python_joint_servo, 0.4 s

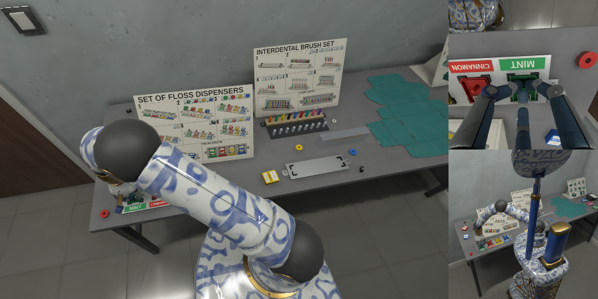R joints -59 54 -8 91 11 36 -13, 368 412 29, 1 1 -100, 52 85 1, 5, tips 0 -10 147, 10 5 146, -9 5 147. Torso joints 569. Base. Head -10 57. Camera 9 139 800, 54 -10 -83, -17 -98 0
arm.servo_j([-1.029, 0.937, -0.141, 1.581, 0.190, 0.627, -0.228])
arm.gripper.move(0.005)
arm.move_thumb(0.000, -0.010, 0.147)
arm.move_index(0.010, 0.005, 0.146)
arm.move_middle(-0.009, 0.005, 0.147)
torso.move(0.569)
base.move(0.000, 0.000, 0.000)
head.move(-0.174, 0.988)

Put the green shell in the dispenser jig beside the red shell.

arm.gripper.move(0.014)
arm.move_thumb(0.000, -0.015, 0.147)
arm.move_index(0.013, 0.007, 0.146)
arm.move_middle(-0.013, 0.008, 0.147)
